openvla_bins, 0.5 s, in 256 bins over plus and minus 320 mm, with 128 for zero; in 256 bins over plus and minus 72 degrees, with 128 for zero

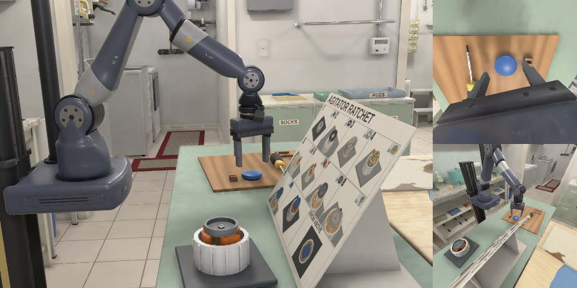R 100 44 1208, 4 97 24, -90 14 -41, 74. Base. Camera 1269, -3 -97 -23

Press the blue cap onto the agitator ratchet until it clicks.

128 130 128 128 128 128 171 128 128 128
